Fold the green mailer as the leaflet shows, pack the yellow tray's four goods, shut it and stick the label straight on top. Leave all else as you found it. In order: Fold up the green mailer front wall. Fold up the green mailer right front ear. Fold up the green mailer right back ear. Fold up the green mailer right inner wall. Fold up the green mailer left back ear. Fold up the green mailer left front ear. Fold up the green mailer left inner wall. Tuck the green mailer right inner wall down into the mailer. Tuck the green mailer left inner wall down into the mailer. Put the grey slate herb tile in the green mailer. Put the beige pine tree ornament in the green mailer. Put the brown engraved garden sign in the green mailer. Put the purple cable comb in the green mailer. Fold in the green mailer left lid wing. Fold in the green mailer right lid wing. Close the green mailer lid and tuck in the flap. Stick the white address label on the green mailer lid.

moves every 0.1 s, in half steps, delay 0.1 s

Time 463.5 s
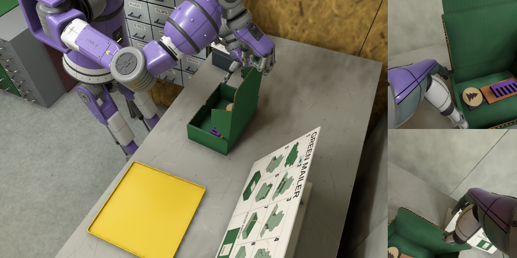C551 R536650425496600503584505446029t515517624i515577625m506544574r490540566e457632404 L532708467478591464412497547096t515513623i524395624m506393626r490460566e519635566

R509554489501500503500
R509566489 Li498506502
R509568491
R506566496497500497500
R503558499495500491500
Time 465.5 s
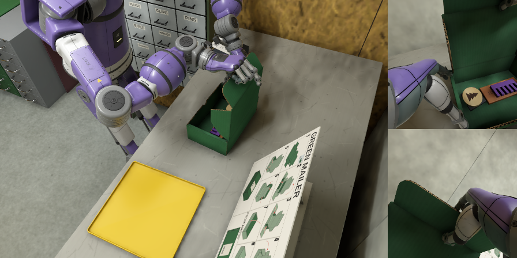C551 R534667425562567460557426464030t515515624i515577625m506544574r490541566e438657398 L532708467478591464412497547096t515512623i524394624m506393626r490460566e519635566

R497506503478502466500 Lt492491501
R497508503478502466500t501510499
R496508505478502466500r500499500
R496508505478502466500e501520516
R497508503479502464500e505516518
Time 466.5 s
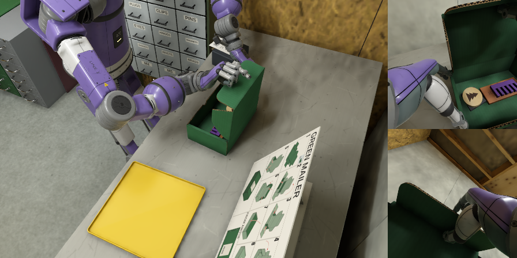C551 R531667428583513446511401493026t515519624i515577625m506544574r490540567e437667403 L532708467478591465412497547096t515513623i524394624m506393626r490460566e519635566

R510494493520500529500
R510494493519500531500t501504499e502480486
R510494493519500531500e506478487 Lt492490502
R510496493519500531500t501503500e507480490
R511496494519500531500r499499500e508480493 Lt493490502
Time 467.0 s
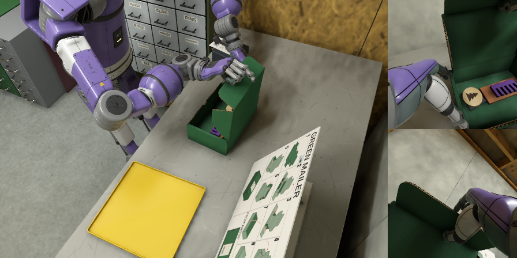C551 R532667427576543451536410476026t515519624i515577625m506544574r490540566e436663400 L532708467478591464412497547096t515513623i524394624m506393626r490460566e519635566

R511498494519500531500t501502500e509480495
R510500493520500529500t500501500e511480496 Lt493490502
R510502493519500531500
R509498495519500531500
R502486501520500529500t500499500r501500500
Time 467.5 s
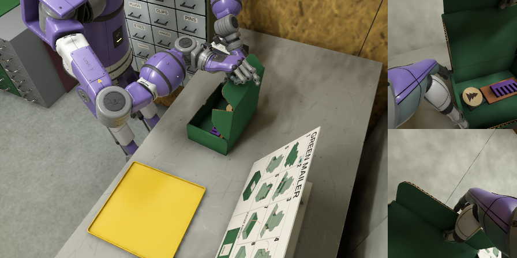C551 R534668425560570461559429462026t516520624i515577625m506544574r489540566e439657398 L532708467478591464412497547096t515512623i524394624m506393626r490460566e519635566

R490470507520500529500r501501500
R472446518516500527500t500499500e524458496
R464430525515500525500t500498500e527452499
R481440518516500527500
R507464503517500530500
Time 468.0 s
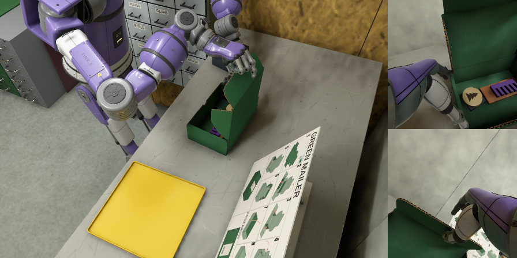C551 R528658429540588474574452452027t515518624i515577625m506544574r490540566e444649397 L532708467478591464412497547096t515512623i524394624m506393626r490460566e519635566

R527484493519500531500
R534490489520500529500
R523494493513500519500
hold
R503502499
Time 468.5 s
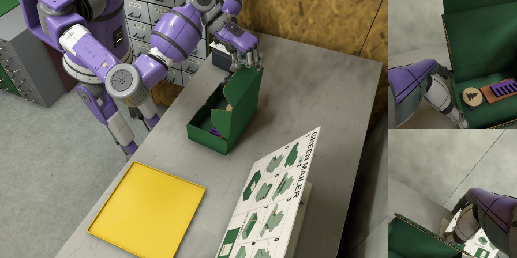C551 R532652429517598489582480447028t515517624i515577625m506544574r490540566e452641401 L532708467478591464412497547096t515512623i524394624m506393626r490460566e519635566

hold
hold
Li498506501
R501500498 Li498506501
hold
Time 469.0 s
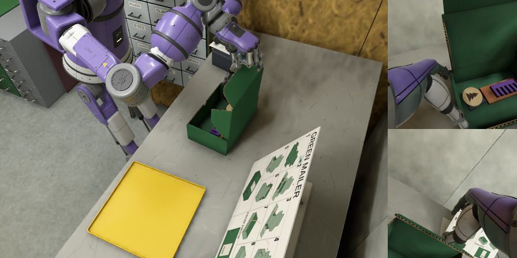C551 R532652429517598489582480447028t515517624i515577625m506544574r490540566e452641401 L532708467478591464412497547096t515512623i524394624m506393626r490460566e519635566

Li498504501
Li498503501
Li498502500
hold
R506514496504502506500 Li498501500
R510534492513502519500
R501550498517502525500 Li498500500
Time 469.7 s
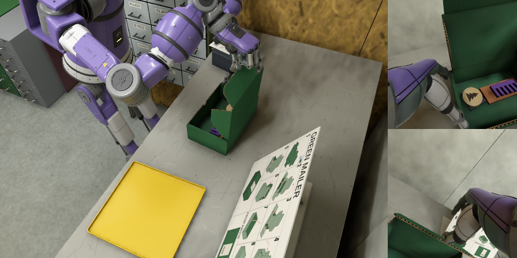C551 R532654429514599491582483446028t515517624i515577625m506544574r490540566e452642402 L532708467478591464412497547096t515512623i524395624m506393626r490460566e519635566

R475550515514500522500 Li498500500
R459550527510500516500 Li498499499
R457556527509500515500e486528496
R462566525510500518500 Lt493491501
R471570520509500515500
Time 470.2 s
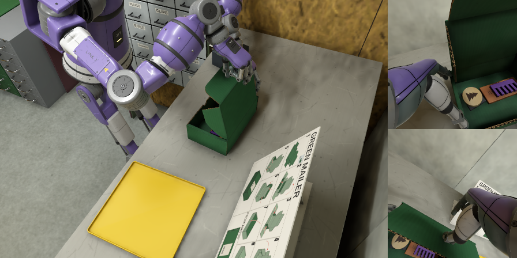C551 R523668434497600503583504445028t515517624i515577625m506544574r490540566e451647403 L532708467478591465412497547096t515512623i524393624m506393626r490460566e519635566

R471572520505500509500 Li499499499
R469570521500500500500 Li499499499
R469554519492500488500 Lt494491502
R478538514483500475500t501506500 Lt494492502i499498499
R483528512477500468500t501509500
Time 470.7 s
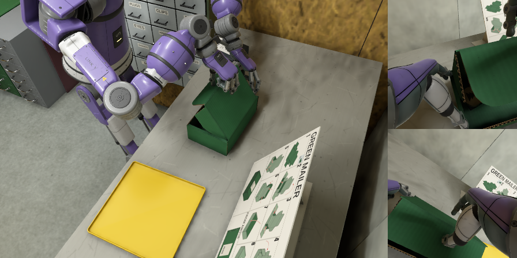C551 R515682440497600503583504445035t514510624i515577625m506544574r490540566e445657403 L532708468478591465412497547096t516512623i524393624m506393626r490460566e519635566

R487522509478500466500t502511500 Lt494492501
R482530510478500466500t502512500e472522494 Lt494493501
R476546513478502466500t503512500e470530499 Li499498499
R481544513482500472500t503511500 Lt495493501
R492528507490500484500 Lt495492501
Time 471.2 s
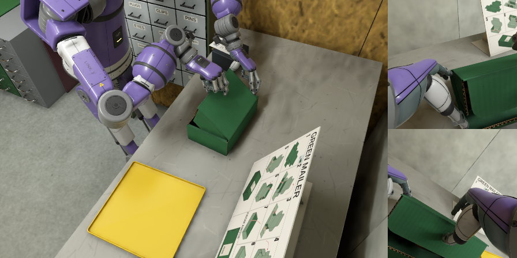C551 R509690443525595483579470447030t514516624i515577625m506544574r490540566e437664401 L532708468478591465412497547096t516512623i524392624m506393626r490460566e519635566

Rt503509500
Lt496491502i498498499
hold
Rt503506499 Lt497491502
hold
Rt504505499
Lt497492502i498498499
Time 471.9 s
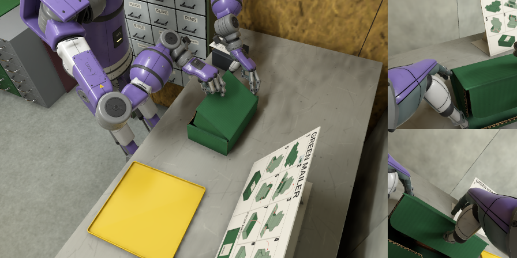C551 R509691444528594481578466448027t514518624i515577625m506544574r490540566e436666402 L532708468477591465412497548096t517511623i524392623m506393626r490460566e519634566

Lt497492502
Rt504504500 Lt497493501
R505506498499500497500
R502516501494498489500
R496528505489496482500
R493534506486498478500t505504500 Lt496494501
R492534507486498478500 Li498499499
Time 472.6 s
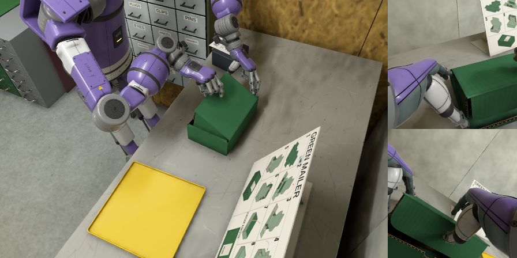C551 R507695445536590477576457452028t514517624i515577625m506544574r490540566e433668402 L532708468477591465412497548096t517511623i524391623m506393626r490460566e519634566

R490532507486500478500
R490530507488500479500
R497520503493500486500t503504500 Li498499499
Rt503503500 Lt496495500i498499499
hold
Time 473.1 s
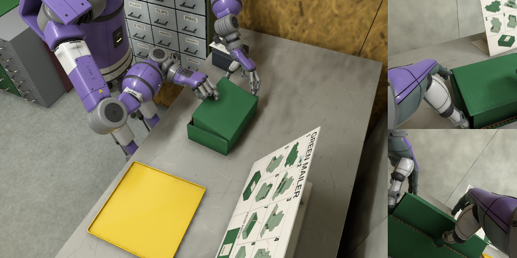C551 R504701446549582470569442457027t516518624i515577625m506544574r490540566e429674404 L532708468477591465412497548096t517511623i524392623m506393626r490460566e519634566

Li498499499
Rt502503500 Lt495495500
Lt496496500
Rt502502500 Lt496495501
Lt496495501
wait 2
Rt501503500
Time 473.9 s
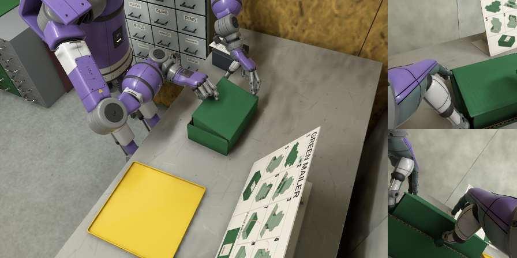C551 R505701446549582470569442456028t516517624i515577625m506544574r490540566e429674404 L532708468478591465412497548096t517513622i524392623m506393626r490460566e519635566

hold
hold
hold
Rt501503500
hold
hold
hold
hold
Li498498498
hold
hold
hold
Li498497498
Li498497498
Rt501503499
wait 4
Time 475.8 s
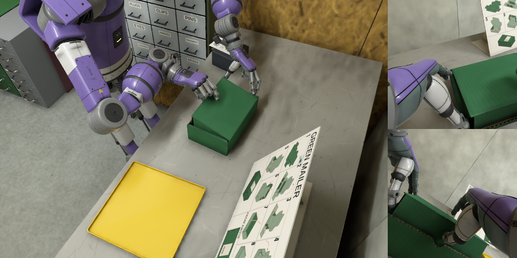C551 R505701446549582470569442456029t515517624i515577625m506544574r490540566e429674404 L532708468477591465412497548096t517512622i524392623m506393626r490460566e519634566

hold
Rt501504500
hold
Rt501504501
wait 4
Li498498499
R504502500500500500500e506494501 L498520504
R496502514505500509500 L498512504
R489504524510500516500t501503499 L502500505
R488516521508500512500t500500499 L507482510
R487528514t499497500i500497500 L506462516i498499499e495474520
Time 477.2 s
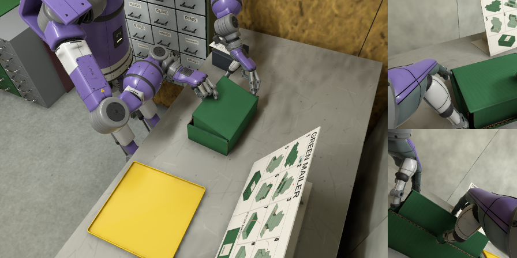C551 R503701449544585473572448454026t516520625i515579625m506544574r490540566e430674405 L532708468478591466412496548096t515510623i523391623m506393626r490460566e519634566

R490534508 L502446525t501502501i501500500e490464531
R493536506i501496500 L499446530t502504500i502500500e485466537
R496538505i501495500 L497468521t502504500i502500500
R497536503
R497524501i500495500
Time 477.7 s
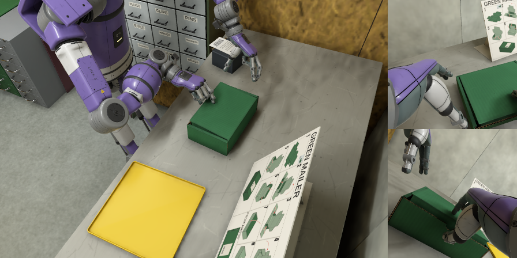C551 R501709451543586473573450454029t515517625i515579625m506544574r490540566e428677408 L533697474479591465412498547096t515511623i523396625m506393626r490460566e516627573

Ri500496500
hold
hold
R500476496e509490491 L521492503500504487500t500493501i500503500m500504499
R501450489e511480481 L539484507500510471500t500487501i500508500m500509499
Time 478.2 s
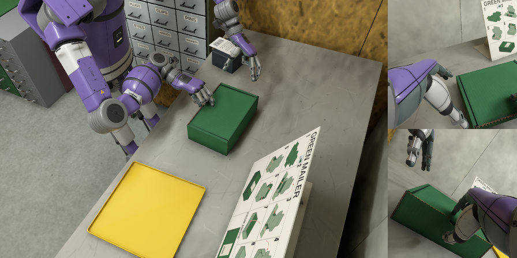C551 R501712451542587474573450454028t515517625i515576626m506544574r490540566e427678408 L533697474480592465412498547096t515512623i524397625m506394625r490460566e516627573

R502438466i500500499e500470467 L547480508501512465500t500485501i500509500m500512500
R502440442i500502500e483458450 L549480509503512464500t500488500i500507499m500513501
R497446420e465450438 L547482508503510464500t500488500i500509499m500513500
R492452413501498503500t500501500i500501500e449444433 L547480508501510463500t500486500i500510500m500512500
R482468410502490510500t500506499i500495499m500500499e428434427 L546484510501512465500t500486500i500511500m500512500
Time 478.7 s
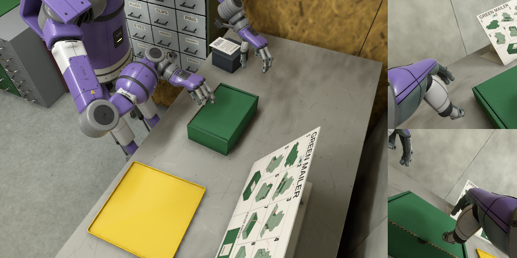C551 R500697438542587474574450454028t515517625i515576626m506543574r490540566e425669398 L547691476506594467421524556063t515491624i523412625m506413625r490460566e515627576

R472478406504484515500t500502500i500498500m500500499e406420426 L548482511501512465500t500490500i500512500m500512500
R466488405506482516500t500505500i500496500e394416438 L545484507501512465500t500498500i500511500m500510500
R463492402506482516500t500499500i500501500m500500501e388414451 L545484507500510467500t500498500i500505500m500505500
R462496401506482516500i500501500m500500501 L528490506501506478500m500501500
R462494401506482516500 Lt501488498i500505499m500505499r500500498
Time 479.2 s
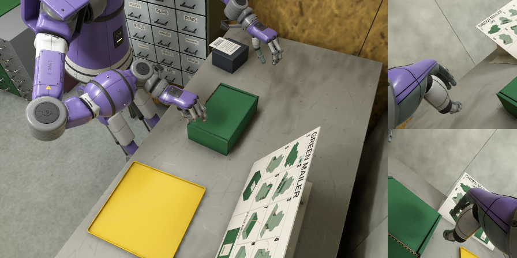C551 R492692413533593483585463464022t515521624i515573625m506543574r490540566e401649381 L560687478531589466438546564037t515480624i523427626m506428625r490460566e513629579

R463494404506482516500 Lt500500499i500501500m500501500r501500500
R463494404506482516500 Lt500493499i500505499m500504499r500500499
R463494404506482516500 Lt499504501i500499500m500498500r500500501
R463492402506482516500 Lt500503501
R462492399506482516500
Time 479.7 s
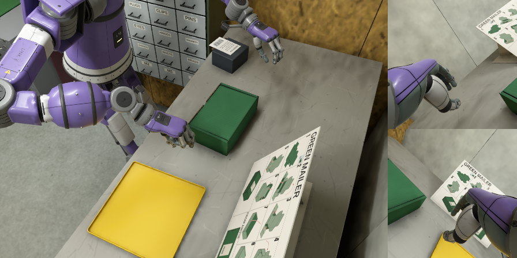C551 R481691388521597492595477477024t515519624i515574625m506543574r490540566e378632380 L560686478532588466439547564029t515475624i523430625m506430625r490460565e513629579

R463494402506482516500
R463496402504482515500
R466494410504484515500
R478496446503490508500
R491498481503494503500
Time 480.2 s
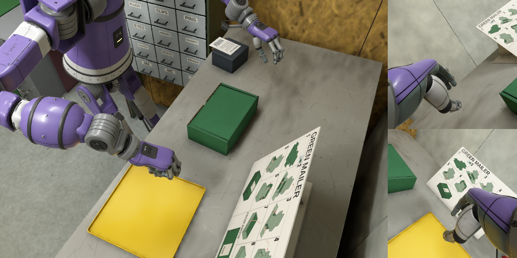C551 R471689363509600499599491490024t515519624i515574625m506543574r490540566e372627381 L560686478532588466439547564034t515477624i523429625m506428625r490460566e513629579

L502500501
R501500503
hold
hold
R499502502
R498500504
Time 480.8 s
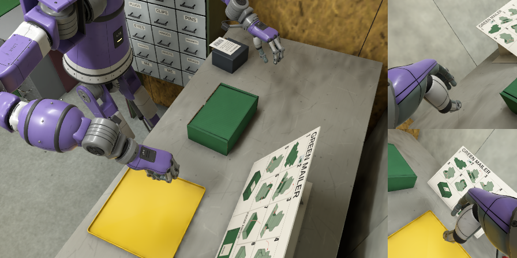C551 R471689362509600500599491492024t515519624i515574625m506543574r490540566e373627381 L560686478532588466439547564034t515477624i523429625m506428625r490460566e513629579

R497500501
hold
hold
hold
B498499503
B494496513
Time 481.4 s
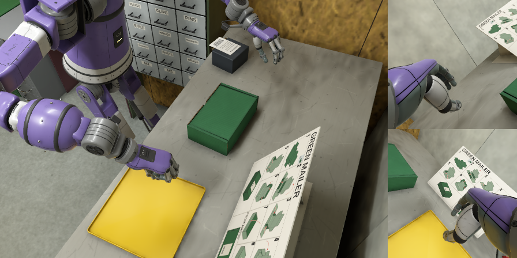C551 R470689362509600500599491492024t515519624i515574625m506543574r490540566e372627381 L560686478532588466439547564034t515477624i523429625m506428625r490460566e513629579

B487491527
B480486541
B474482553
B469478563
L498500499 B466476571
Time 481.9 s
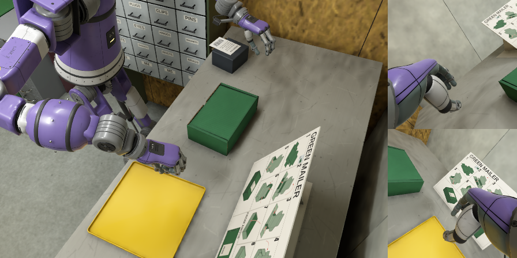C551 R476689369508600501600492503024t515519624i515574625m506543574r490540566e376627376 L553686494536588470432547557034t515477624i523429625m506428625r490460566e494629588

R498500499 B465475574
B464474577
B464474576
B466475571
B470478562
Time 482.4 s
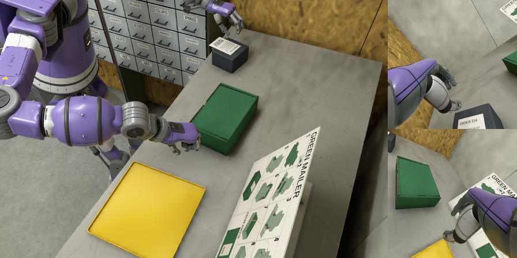C551 R487689387508600503595492530024t515519624i515574625m506543574r490540566e389627367 L527686527543588480420547537034t515477624i523429625m506428625r490460566e445630603

B474482553
B481487540
B487491527
B494496513
hold
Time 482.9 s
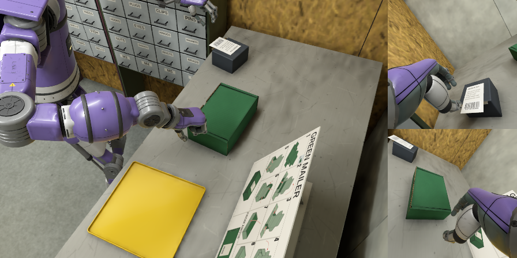C551 R491689399507600504588491546024t515519624i515574625m506543574r490540566e398627362 L505686544546588488414547522034t515477624i523429625m506428625r490460566e412630605

hold
hold
hold
hold
hold
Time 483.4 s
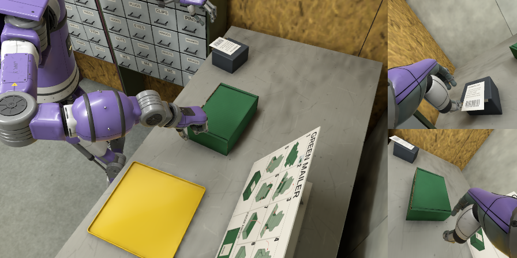C551 R491689399507600504588491547024t515519624i515574625m506543574r490540566e398627362 L505686545545588488414547521034t515477624i523429625m506428625r490460566e411630605

hold
hold
Le495512502
Le488528501
Le486536502
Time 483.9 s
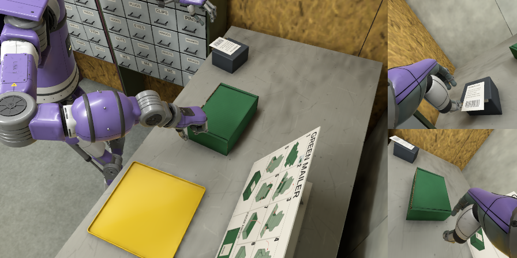C551 R491689399507600504588491547024t515519624i515574625m506543574r490540566e398627362 L505686545546588488414547521034t515477624i523429625m506428625r490460566e411630605

Le485538500
Le486540498
Le486538498
Le486542496
Le485542493
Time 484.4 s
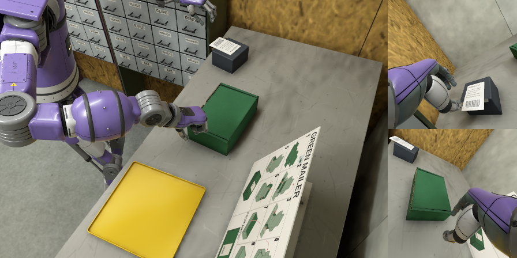C551 R491689399507600504588491547024t515519624i515574625m506543574r490540566e398627362 L505686545545588489414547521034t515477624i523429625m506428625r490460566e407640605

Le486542492
Le487544490
Le486548487
Le485550484
Le485554480
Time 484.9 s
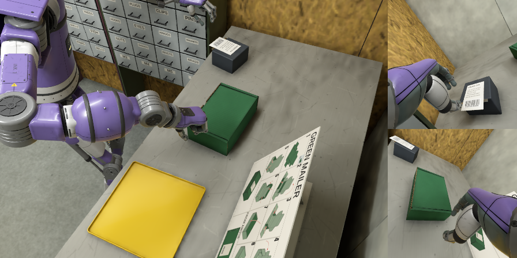C551 R491689399507600504588491547024t515519624i515574625m506543574r490540566e398627362 L505686545545588488414547521034t515477624i523429625m506428625r490460566e403651603

Le486558474
Le485560469
Le488562464
Le489566457
Le491568448
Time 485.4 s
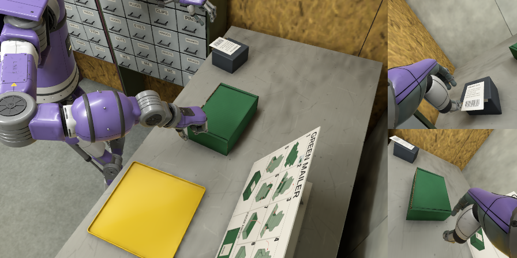C551 R491689399507600504588492547024t515519624i515574625m506543574r490540566e398627362 L505687545545588488414547522034t515477624i523429625m506428625r490460566e399666596

Le492568439
Le495552447
hold
hold
hold
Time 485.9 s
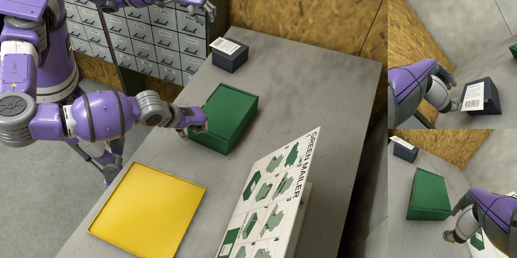C551 R491689399507600504588491547024t515519624i515574625m506543574r490540566e398627362 L505686545545588488414547521034t515477624i523429625m506428625r490460566e397680584

hold
L499520497502504486500
L497542497504508471500
L493556497505508465500
L494554499505508465500
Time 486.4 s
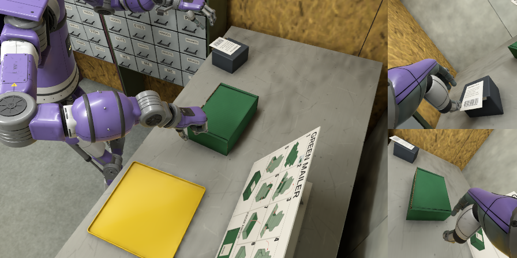C551 R491689399507600504588491547024t515519624i515574625m506543574r490540566e398627362 L505692544556582488422557525034t515477624i523429625m506428625r490460566e393682583

L495554498508508464500
L496552498508508464500
L495556498505508465500
L496552498504508467500
L504540495504508473500
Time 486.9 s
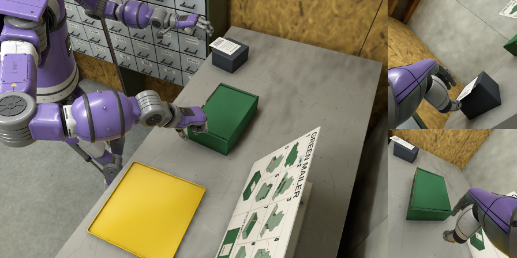C551 R491689399507600504588491547024t515519624i515574625m506543574r490540566e398627362 L504705544578561487446577534034t515477624i523429625m506428625r490460566e384686580

L515528496505506480500
L526514496502502490500
L531506494
L534500493
L531498494
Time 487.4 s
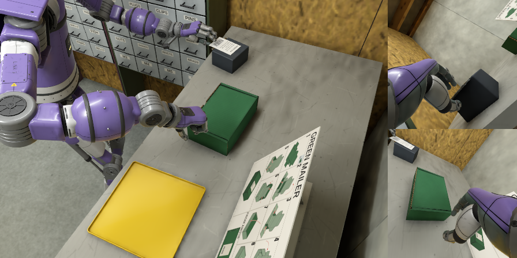C551 R491689399507600504588491547024t515519624i515574625m506543574r490540566e398627362 L510710543585551486456582537034t515477624i523429625m506428625r490460566e389687578

L521498498
hold
hold
hold
Lt500495500i500504500m500504500
hold
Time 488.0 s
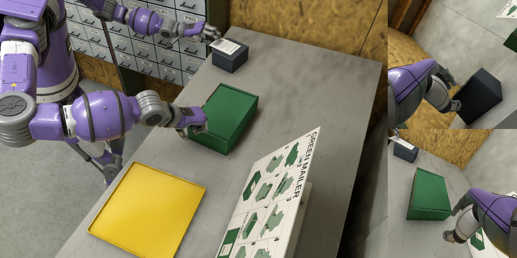C551 R491689399507600504588491547024t515519624i515574625m506543574r490540566e398627362 L513710542584552486456582537034t515477624i523429625m506428625r490460566e394686577

Lt500495500i500504500m500504500
Lt500496500i500504500m500504500
Lt500496500i500504500m500504500
Lt500496500i500504500m500504500
Lt500496500i500504500m500504500
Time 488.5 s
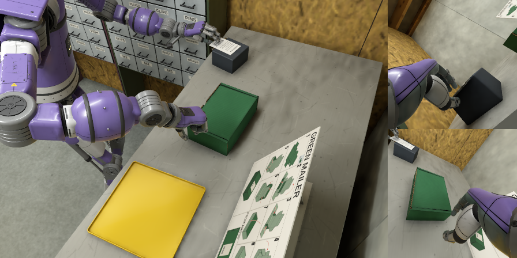C551 R491689399507600504588491547024t515519624i515574625m506543574r490540566e398627362 L513710542584552486456582537019t515470624i523436625m506435625r490460566e394686577

Lt500496500i500504500m500504500
Lt500496500i500504500m500504500
Lt500496500i500504500m500504500
Lt499496500i500504500m500504500
Lt499496500i500504500m500504500
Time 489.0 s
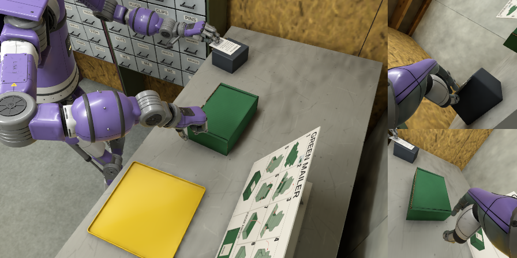C551 R491689399507600504588491547024t515519624i515574625m506543574r490540566e398627362 L513710542584552486456582537007t516464624i523442625m506442625r490460566e394686577

Lt500495500m500504500
Lt500500499i500499500m500504501
Lt500501499m500504500
L501502498t500495499i500503499m500500499
Lt501488497i499506498m500502497r500500498
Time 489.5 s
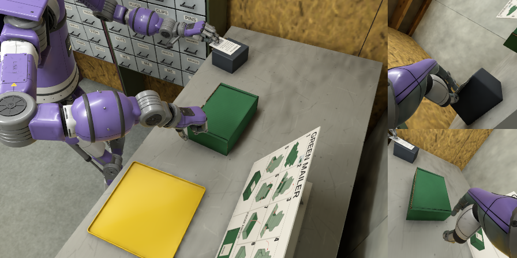C551 R491689399507600504588491547024t515519624i515574625m506543574r490540566e398627362 L513710542584552486456582537003t515463624i524442626m506447626r490460566e394686577

Lt501483495i499508498m500504497r500500497
L503492499t502485495i498509497m500506497r500500497
L503478497r500500497
L504466495t502489496i498509497m499507497r500500497
L503458497r500500497
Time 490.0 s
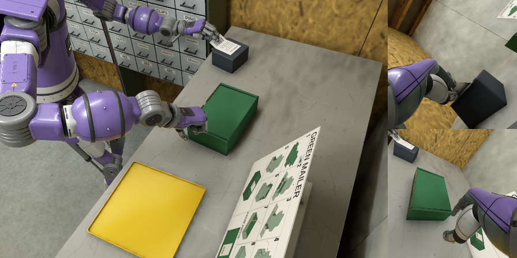C551 R491689399507600504588492547024t515519624i515574625m506543574r490540566e398627362 L514707542584552486456582537000t514457624i523445625m507446625r490460562e394686577

L500450500i499506498r500499497
L499438502r500499497
L497426501
L497416503
L497430503t503489496r500499499
